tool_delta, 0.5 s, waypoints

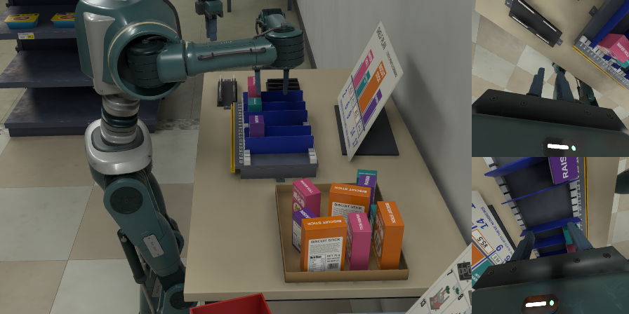R 85 763 1656, 0 100 0, -100 0 3, 66. L -96 695 1936, 0 100 0, 37 0 -93, 24. Base. Camera 1797, -1 51 86, 100 3 0

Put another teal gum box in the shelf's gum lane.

R651376530500500510500 L500500500
